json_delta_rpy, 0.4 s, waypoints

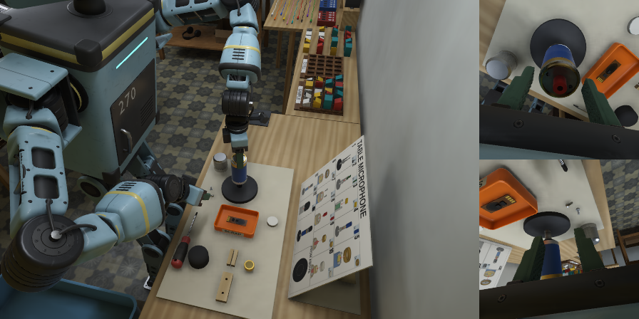R 304 -127 127, 19 60 -78, -96 27 -3, 40. L 392 11 171, 2 -1 -100, 36 -93 1, 64. Base. Camera 582 -687 889, -18 68 -71, 97 24 -2

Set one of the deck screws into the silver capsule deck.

{"right": {"position": {"x": 0.0, "y": 0.0, "z": 0.1}}, "left": {"position": {"x": 0.3, "y": 0.7, "z": 18.4}, "rotation": {"roll": -0.2, "pitch": 0.5, "yaw": 0.0}}, "base": {"forward": 0.1, "left": 0.4, "turn_left": 0.0}}
